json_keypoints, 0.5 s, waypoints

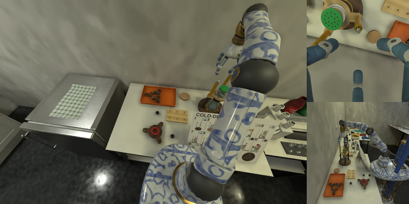R 594 -146 370, 1 1 -100, 25 97 1, 67, tips 0 -42 146, 36 21 147, -36 21 147. Base. Head 8 53. Camera 13 161 775, 59 8 -80, 14 -99 0
{"arm": {"points": [593.1, -146.8, 489.6, 583.2, -188.1, 369.1, 604.6, -103.4, 370.0], "thumb": [0.0, -42.0, 146.3], "index": [36.1, 20.6, 146.9], "middle": [-36.0, 20.9, 146.8]}, "base": [0.0, 0.0, 0.000], "head": [0.140, 0.927]}

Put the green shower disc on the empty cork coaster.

{"arm": {"points": [583.6, -219.6, 463.1, 571.7, -261.1, 342.8, 597.4, -177.2, 343.3], "index": [36.5, 20.7, 146.9], "middle": [-36.2, 21.2, 146.8]}, "base": [0.0, -0.1, 0.000]}
